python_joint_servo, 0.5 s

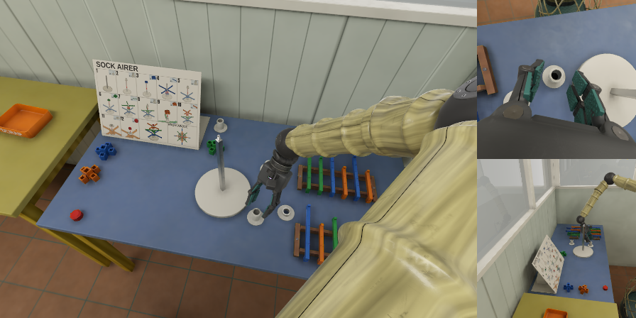R joints 107 35 27 93 -38 -57 -137, 644 -284 813, -46 22 -86, 44 90 0, 54. Torso joints 734. Camera 273 -302 1552, 58 14 -80, 25 -97 1
arm.servo_j([1.875, 0.616, 0.474, 1.631, -0.659, -0.990, -2.385])
arm.gripper.move(0.054)
torso.move(0.734)

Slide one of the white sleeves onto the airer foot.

arm.servo_j([1.816, 0.600, 0.477, 1.596, -0.664, -0.956, -2.399])
